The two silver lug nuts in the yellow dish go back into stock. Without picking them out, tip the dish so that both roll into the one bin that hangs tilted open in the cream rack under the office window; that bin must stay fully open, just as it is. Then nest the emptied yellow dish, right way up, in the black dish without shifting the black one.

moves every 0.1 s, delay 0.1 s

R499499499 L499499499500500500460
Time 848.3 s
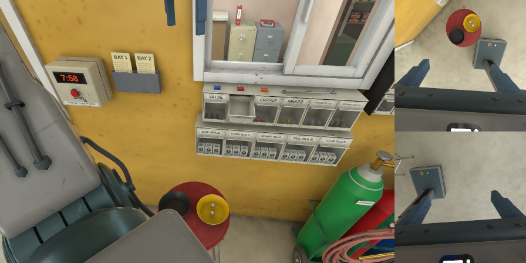C539 R640539168500600500562500421110e585511100 L492528382500600500562500421110e418480329

L499501499500500500460
L499504499501501500460
L499514498502503499460
L499525496503505499460
L500540493504507499473
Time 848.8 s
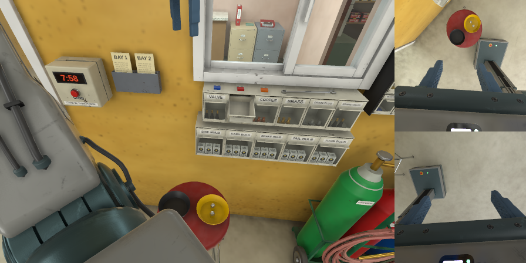C539 R640539168500600500562500421110e585511100 L492531382500600501560501420052e417481330

L501552492505510500500
L503562490505512500500
L504566489505513500500
L505568487504514501500
L506568487504514501500
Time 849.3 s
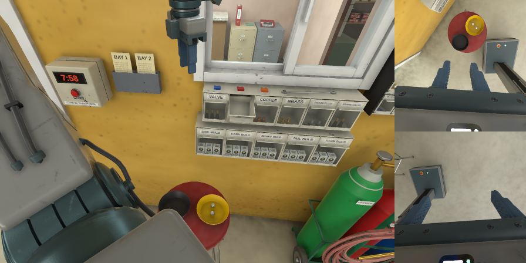C539 R640539168500600500562500421110e586511100 L493555378501600508547507412035e409495339

L506568486504515501500
L506567486504515501500
L505567486504515501500
L505567487503514501500
L505568487503514501500
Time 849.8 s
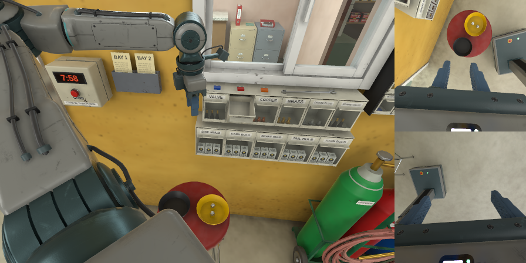C539 R640539168500600500562500421110e585511100 L496584373502599513527512404035e405523353

L506568486503514501500e502578515
L506567485503514500500
L505566485503513499500e500584500
L505565484503513499500
L506565483503513498500
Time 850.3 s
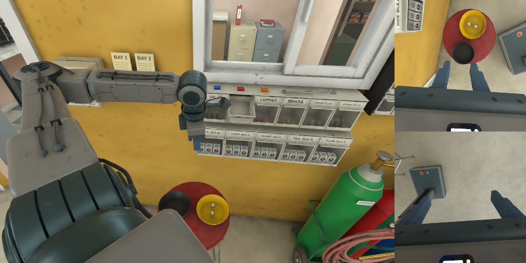C539 R640539168500600500562500421110e585511100 L499613367504598517507516402035e406555359

L506565482504513498500
L506566481504513498500
L505566479504513498500
L505566479504513498500
L504566479504512498500
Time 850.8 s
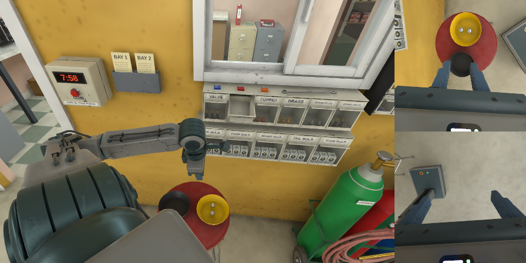C539 R640539168500600500562500421110e585511100 L502641360511597520489521403035e407599346

L504566480505511499500
L503566481506510500500
L503567482507510501500
L503567483508509502500
L503566484508509502500
